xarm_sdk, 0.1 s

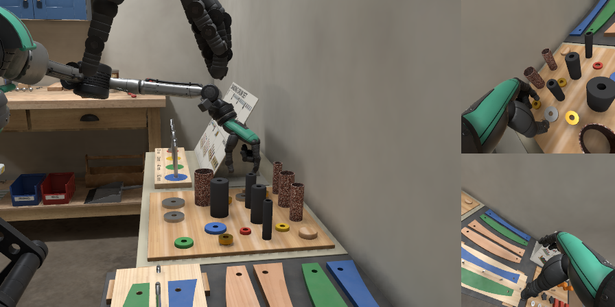R 418 -385 414, 0 0 -100, 100 0 0, 96, tips 15 -12 123, 21 106 124, 4 106 125, -13 107 122, -28 104 102. L 609 300 83, -6 -12 -99, -91 42 1, 30, tips 15 -16 124, 15 -77 125, 6 -44 74, -10 -40 66, -22 -39 60. Base. Camera 439 -808 445, 12 95 -27, 99 -12 1
right.set_servo_cartesian([417.6, -384.6, 413.7, -179.9, 0.1, 90.0])
right.set_gripper_position(850)
right.move_thumb(15.0, -12.0, 123.1)
right.move_index(21.1, 105.7, 124.2)
right.move_middle(4.0, 106.2, 125.3)
right.move_ring(-12.5, 106.7, 121.6)
right.move_little(-28.1, 104.4, 102.2)
left.set_servo_cartesian([608.6, 299.5, 82.6, 179.5, -7.8, -114.5])
left.set_gripper_position(264)
left.move_thumb(14.7, -15.6, 124.4)
left.move_index(14.8, -77.4, 125.3)
left.move_middle(6.2, -43.5, 74.3)
left.move_ring(-9.8, -40.4, 66.0)
left.move_little(-21.7, -38.6, 59.7)
base.move(0.0, 0.0, 0.0)

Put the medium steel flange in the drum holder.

right.set_servo_cartesian([416.9, -384.2, 414.0, -179.9, 0.1, 90.0])
right.move_thumb(14.9, -11.9, 123.1)
left.set_servo_cartesian([614.0, 296.0, 46.1, 179.9, -7.3, -117.5])
left.set_gripper_position(263)
left.move_thumb(14.7, -15.2, 124.4)
left.move_index(14.8, -76.6, 125.3)
left.move_middle(6.3, -43.5, 74.4)
left.move_ring(-9.8, -40.5, 66.2)
left.move_little(-21.4, -38.6, 59.1)
base.move(-0.1, -0.2, 0.0)
